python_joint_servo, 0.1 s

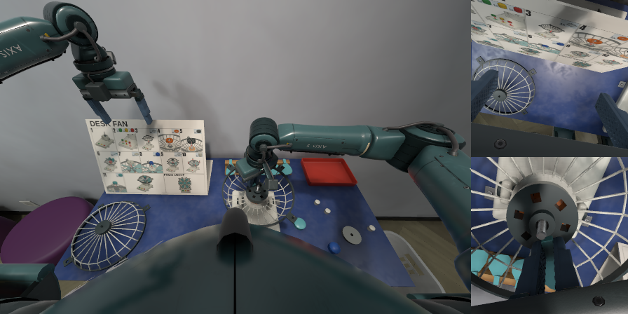R joints 76 28 -89 112 -107 87 55, 390 -57 953, 6 3 -100, -48 88 0, 11. L joints 103 54 -90 90 -82 101 -144, 490 309 1127, -1 1 -100, -1 -100 -1, 110. Torso joints 462. Base. Head 0 48. Camera 108 0 1388, 67 0 -74, 0 -100 0
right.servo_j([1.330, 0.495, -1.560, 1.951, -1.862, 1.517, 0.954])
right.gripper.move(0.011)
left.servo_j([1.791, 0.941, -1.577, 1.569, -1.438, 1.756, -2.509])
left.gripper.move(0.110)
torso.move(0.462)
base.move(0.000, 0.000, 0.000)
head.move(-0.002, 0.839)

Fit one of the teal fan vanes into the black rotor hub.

right.gripper.move(0.000)
